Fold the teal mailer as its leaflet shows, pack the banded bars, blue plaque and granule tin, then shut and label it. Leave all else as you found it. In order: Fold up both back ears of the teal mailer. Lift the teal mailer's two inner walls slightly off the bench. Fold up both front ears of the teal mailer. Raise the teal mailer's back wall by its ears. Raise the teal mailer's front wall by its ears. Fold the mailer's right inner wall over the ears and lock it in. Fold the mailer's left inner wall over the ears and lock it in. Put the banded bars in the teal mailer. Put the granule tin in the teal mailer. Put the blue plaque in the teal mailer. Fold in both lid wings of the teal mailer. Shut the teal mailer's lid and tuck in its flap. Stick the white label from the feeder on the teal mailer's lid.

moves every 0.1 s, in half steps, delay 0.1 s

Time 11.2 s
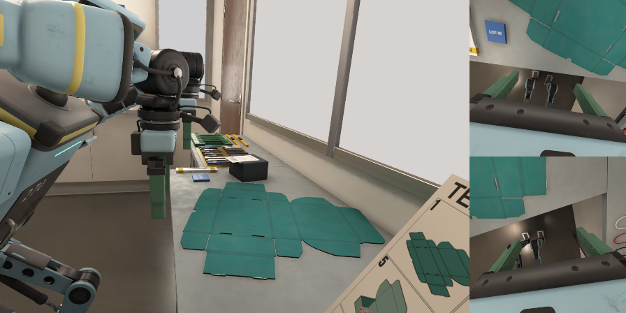C515 R470548364501600501516501401110e415488309 L467541448500600500516500401110e427501513

hold
B505500496
B518499486
B534498474
B546496466
B550496463
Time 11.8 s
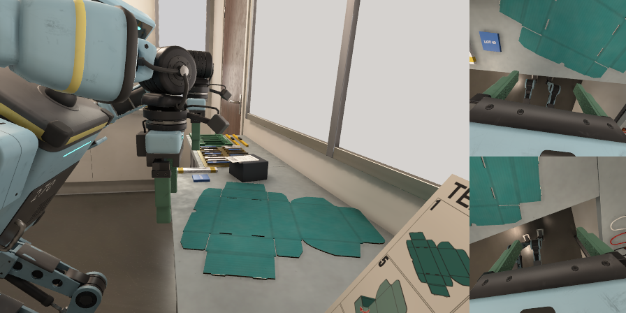C515 R478548357501600501510501400110e420488306 L480541441500600500509500400110e446501508

B545497466
B533498475
B516499488
hold
hold
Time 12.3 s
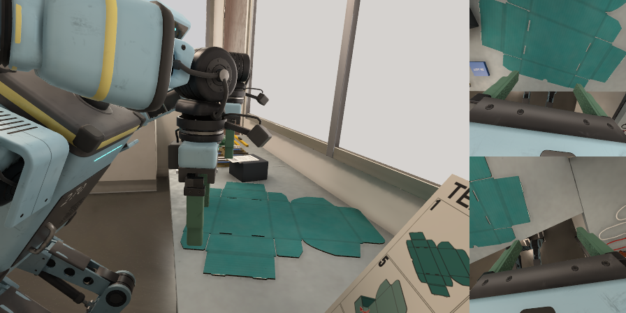C515 R488548348500600501502501400110e426488302 L497542431500600500502500400110e467501501

hold
hold
hold
hold
hold
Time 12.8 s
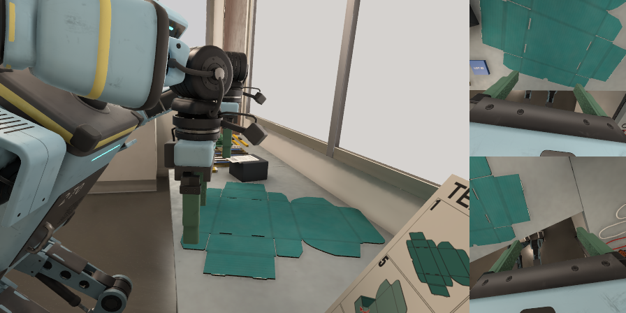C515 R487548349501600501502501400110e425488302 L496541431500600500502500400110e466501502

hold
R500500497
R499498493500502500500
R499496486500506497500
R498494478500508497500
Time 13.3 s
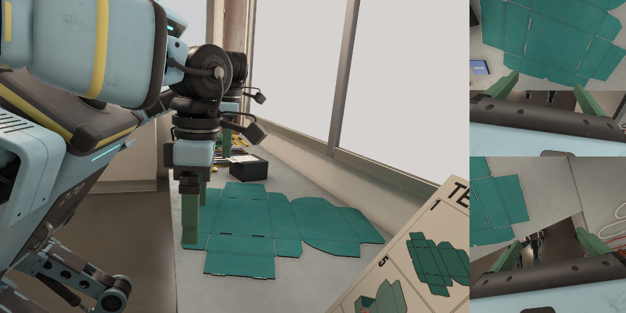C515 R487548347501600501500501400110e424488301 L496541431500600500502500400110e466501502

R499492473500510497500
R498490468499512496500
R495490463501514494500
R493492457501516494500e467510481
R492492452501518494500
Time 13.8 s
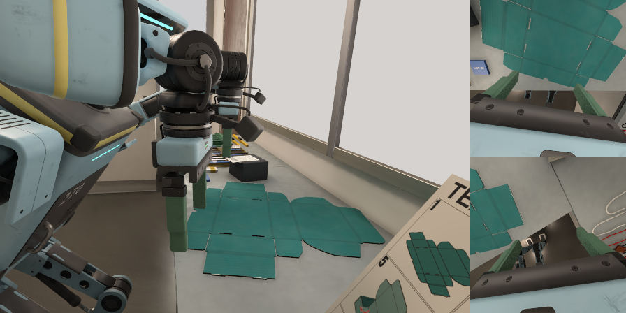C515 R486545338506600501488502401110e418491296 L496541431500600500502500400110e466501502

R491492453502518493500
R488494450503520495500
R486498447503522495500e463530473
R487500449505522493500e461532475
R485504450506522495500e464538475
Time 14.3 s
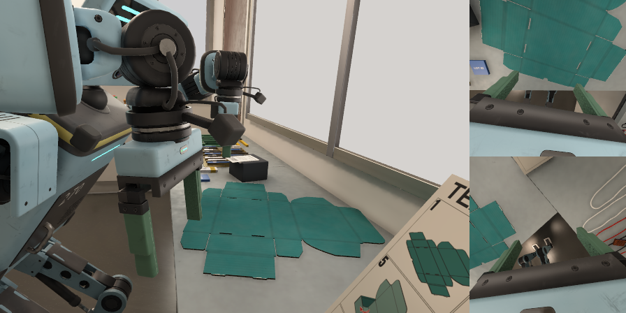C515 R483544324512599503470507405110e407499289 L496541431500600500502500400110e466501502

R485508453506522495500e469546474
R488512456507522497500e471550474
R489518460509520495500e476556476
R491522466510520497500
R493524475510518497500
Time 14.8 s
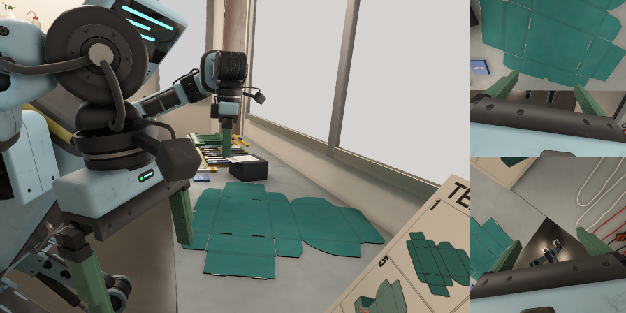C515 R479548313517598509452516414110e400514282 L496541431500600500502500400110e466501502

R499528483510516497500
R504530492510514500500
R508530501510512500500e515558493
R514528511510510500500e522568495
R522526521509508498500e536568500 Le500502500
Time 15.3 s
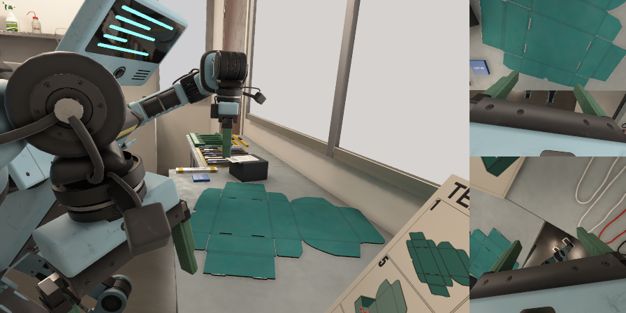C515 R481555312520597517442525423110e403532279 L496541431500600500502500400110e466501502

R525526528507506499500e545562505
R533518540506504498500e553558509
R538514547505500496500e561550515
R540506553502496496500e568542520
R545500562500492497500e573530523
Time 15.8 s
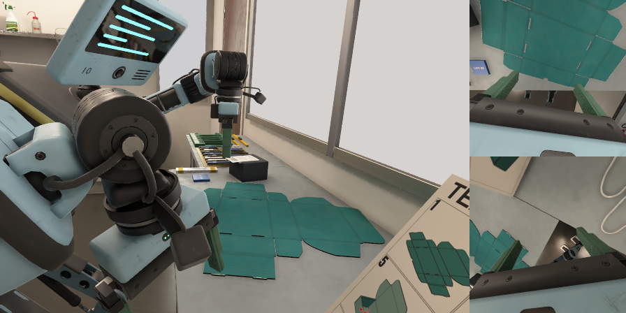C515 R490560322522595521441530425110e418547282 L496541431500600500502500400110e466501502

R545496569499488496500e577518528
R543494576500482497500e574508531
R538496582506476501500e570498533
R532496585507472505500e565486533
R527496584506472508500e559480532
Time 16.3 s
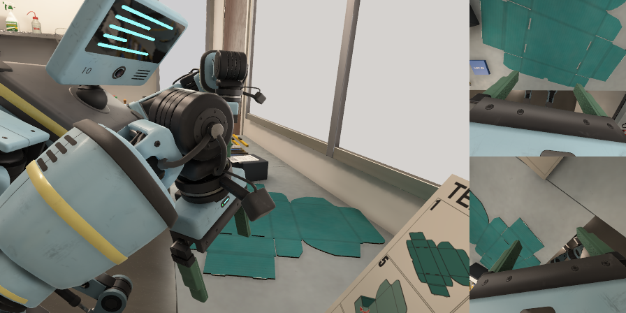C515 R500559343517595527456532416110e438548291 L496541431500600500502500400110e466501502

R521492581503472507500e559472535
R517490576501474504500e554468536
R515488570498476504500e550462537
R513486564495478504500e546456538
R511486558494482502500e540452537
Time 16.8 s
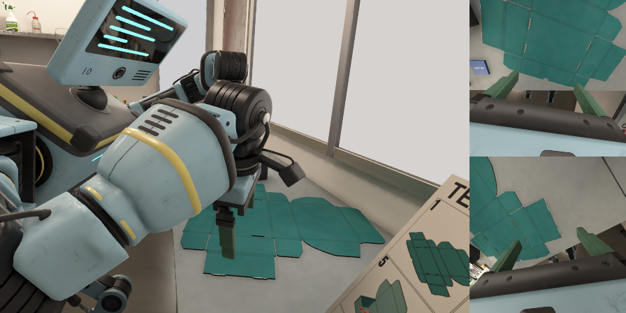C515 R505556363505596529475529408110e452538301 L496541431500600500502500400110e466501502

R509486552493484503500e533450535
R508486545491484502500e526450533
R507484541491486502500e524452532
R508484535490490500500e521454532 Le498502501
R507488528490490500500e517456530 Le500504500
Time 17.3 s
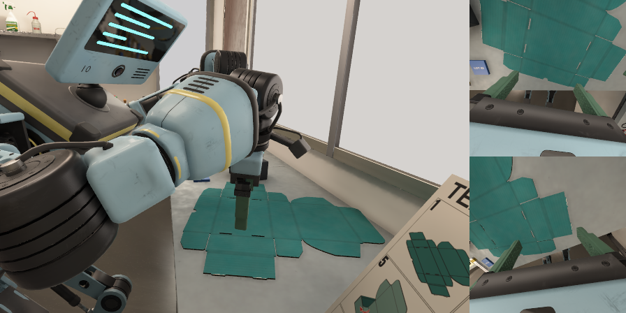C515 R507553375500598521487520403110e459525310 L496542431500600500502500400110e466501502

R506484523492492499500e510458525
R505486519492494499500e507456525
R505488516490496498500e506462523
R506488511490496498500e505466522
R506490508492498499500e502470519
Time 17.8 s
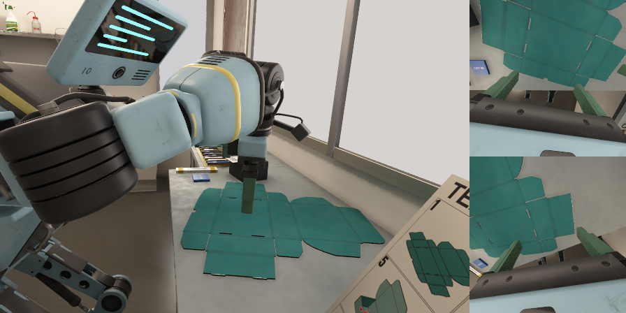C515 R509549380500599512493512401110e461515316 L496541431500600500502500400110e466501502

R505490506494498499500e500472516
R504492505494498499500e500480513
R503494503e500484510
R501496502497500500500
R501496502
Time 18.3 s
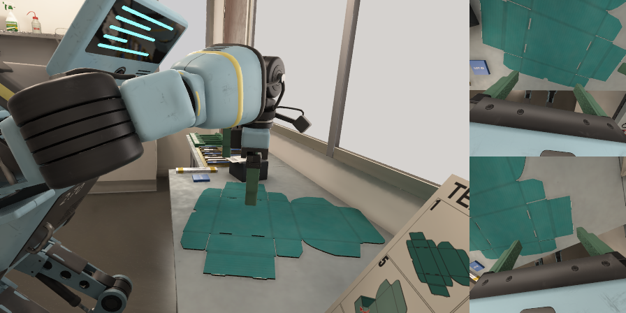C515 R510547381500600507494507400110e462509320 L496541431500600500502500400110e466501502

hold
hold
hold
R501506502499500498470 L514508520500502500470
R504512505 L527518543497502500500
R506516508 L539526564496504501500
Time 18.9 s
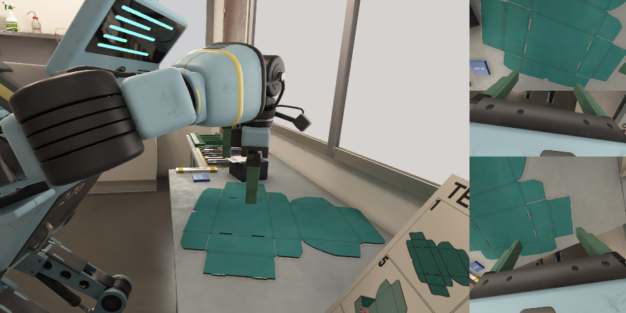C515 R510547382501600507494507400093e462510320 L498543434500600500501500400103e466503505

R508518509 L545530574496504501500
R506520508 L550530578494504499500e492526558
R508522507 L550532578494504499500
R508520507 L547530578497506500500
R506516508 L545530572497506500500
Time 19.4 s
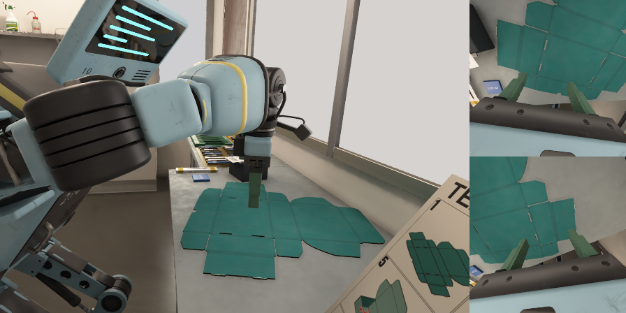C515 R512553384501600507494507400080e464512322 L510551454500600495497495400080e465511520

R505514506 L539524561497504500500
R504512505 L529518546497502500500
L516508526
R500502500
L500500500
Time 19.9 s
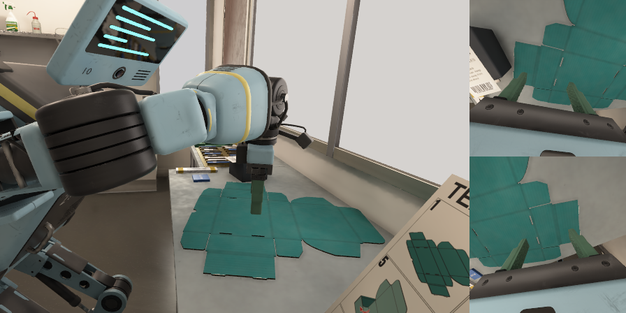C515 R513556385501600507494507400080e465513322 L518555467500600493494493400080e464515525

hold
R506504501 L502504499
R522522502 L516516497
R541544506 L532534495e512508480
R562566509e525526534 L548552492
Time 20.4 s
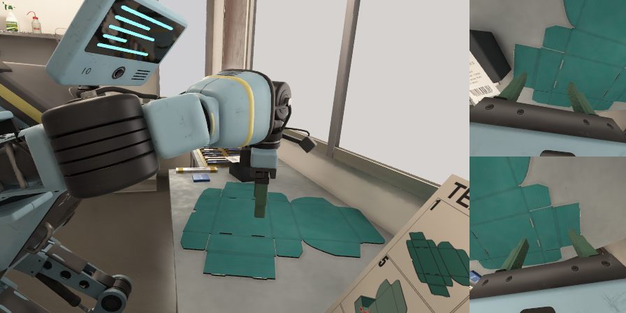C515 R518560386501600507494507400080e467516325 L521559466500600493495493400080e465516522

R572578509 L558562492
R566582508 L562568494
R551582505 L559570494
R528566503 L543568493
R510550502 L527564496
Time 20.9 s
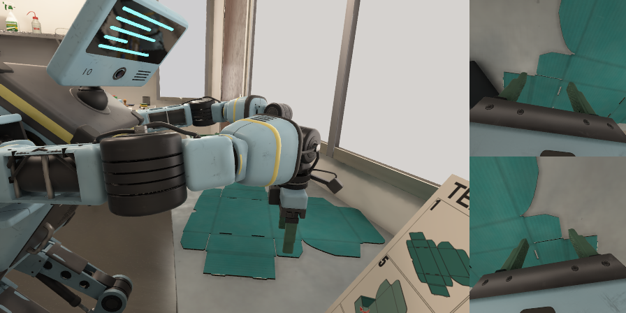C515 R532581387500600507494507400080e473526334 L536577464499600493494493400080e472526511

R501526502 L514552499
L504538499
L500520500
L501510502
hold
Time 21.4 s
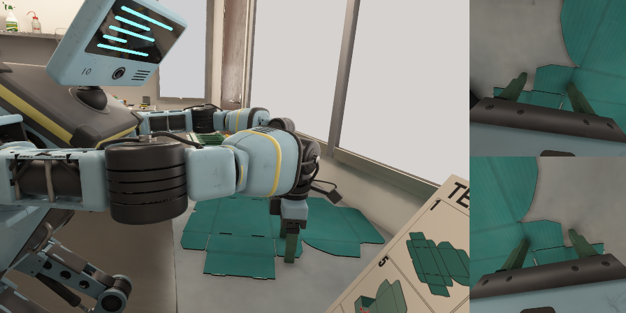C515 R532583388501600506494506400080e473527334 L537584464500600494494494400080e473530510

hold
R501506507 L500506490
R501504514e503496510 L498502478
R502504522 L499502473496500501500
R502502522 L500500477
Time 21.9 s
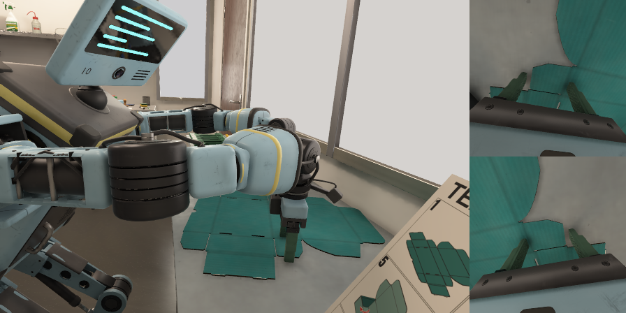C515 R533583390501600505494505400081e474527336 L537584461500600494495494400081e473530508

R501494514 L499492486
R500482510 L500482490
R499470511 L498470488
R500466516 L499466486e499480493
R501466520 L499466483e502474486
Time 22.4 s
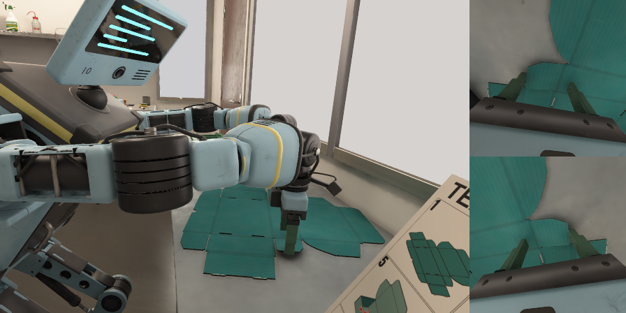C515 R533579391501600505494505400082e474525338 L537579459500600494495494400082e473527507

R500464523 L498464478e502478483
R501464530507498499500 L497464471493502501500
R501470533510498500482 L498468468490500500483
R502478534514498499500 L498476466486500501500
R502488537517500499466 L498486463483502501469
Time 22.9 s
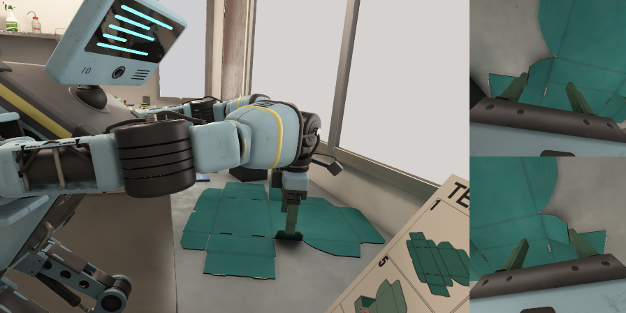C515 R533568396501600510494510401067e474521341 L537569454500599489495489401066e473522503

R503508542521498501500 L499508460481502502500
R502526547524498501478 L498524456478502502478
R502542544522500502500e502526493 L499538457478500505500
R501554540520500502500 L499550460478500505500
R502566534517500502500 L499560467483500504500
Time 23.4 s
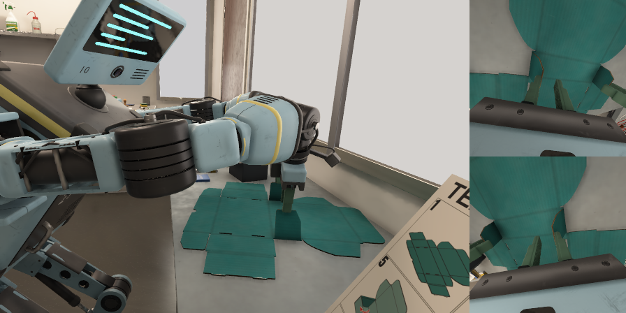C515 R533570407502597526495526404030e475524342 L536570444499596473495473404030e474526503

R505550537518500501500 L501548466483500501500
R500530528514500499500 L497532471487500500500
R498530520512500498500 L498532481490500500500
R502522509 L501522489493500501500
hold
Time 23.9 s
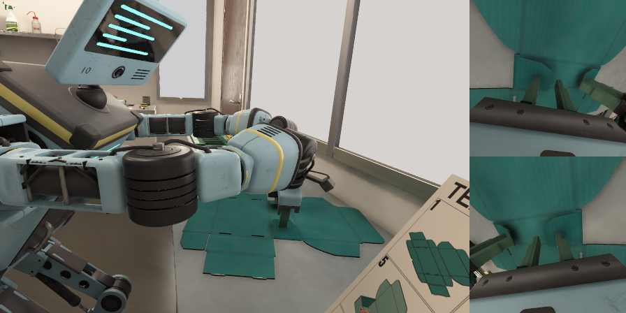C515 R534580413502593537495537407030e476532341 L536581437498593463495463407030e474534504

hold
hold
hold
R500500500 L500498500
R500478500497500500500 L498476501503500500500
R497450497493500501540 L497448505507500499540e501460492
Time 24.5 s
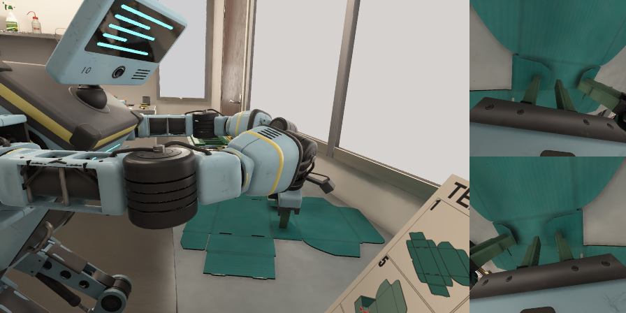C515 R534579413502593537495537407030e476531341 L536580437498593463495463407030e474533504

R487422490487500500540 L489424512512500498540
R474416477483500501540e490440498 L476416524517500499540
R456438456478500502530e481446474 L462438551523500500500
R446468430476500502500e477458452 L452468575524500498500
R457500411478500502500 L466502592520500499500
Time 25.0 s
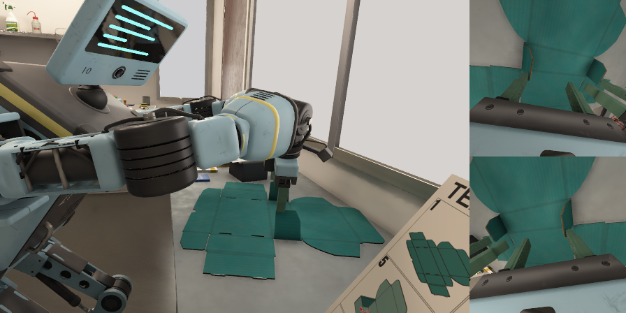C515 R527562406502597522495523403080e472518337 L530562446499597477495477403080e471520510

R473522403484500503500 L487524598516500500500
R488538399490500503500 L502538601511500501500e481512559
R496542400491500502500 L507542597508500501500e480510552
R497542404491500502500 L507544595508500501500
R498546414491500502500 L506548587508500501500
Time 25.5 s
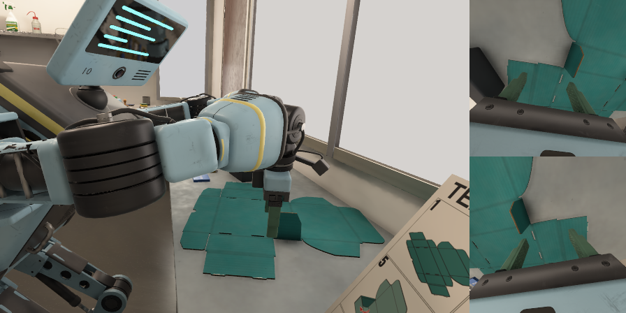C515 R522569380501599510494510401080e465521319 L527570472500599489495489401080e465523526

R499554444 L505554557507500499500
R500556474497500500500 L503556523
R501546494e499512496 L501544504
R500530503 L500530497
R500516510 L499518493
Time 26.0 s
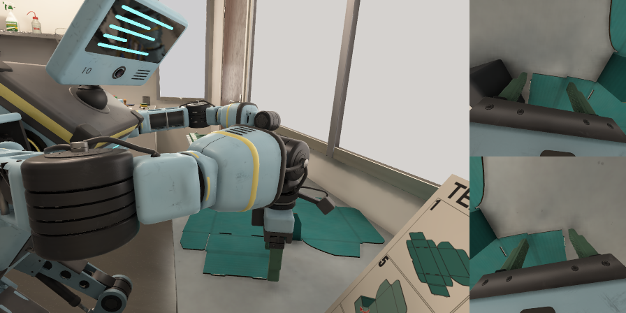C515 R522582370501600507494507400080e464526315 L528583482500600493494493400080e464529530

R500512510 L498512488
R501506514 L500504487
R501502517 L499502483e505494491
R501494514 L502494486
R500484510 L500482490
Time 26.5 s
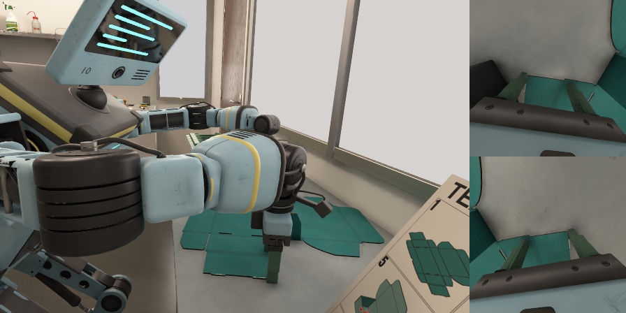C515 R522583372500600505494505400082e465526317 L528584480500600494495494400081e465529528

R500472510 L500470490
R501464514 L499464486
R502458522504498499500 L500458477496500501500
R501456530507498499500 L499456470493500501500
R502458537510500500500 L497458464490502500500
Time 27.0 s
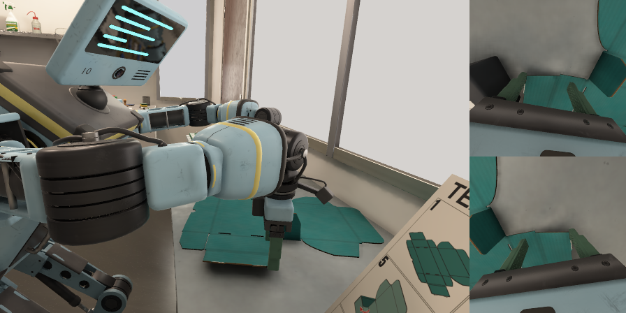C515 R522575374501600506495506400082e465523319 L528576477499600493495493400082e465525526

R503464542512500498500 L496464460488502502500
R502472544512500498500e507486515 L498472456487500500500e502498493
R497478541510500500500 L495478458490500500500e502488490
R480476516503500500500 L477478488498500501500
R456470490494500499500 L456470515507500499500
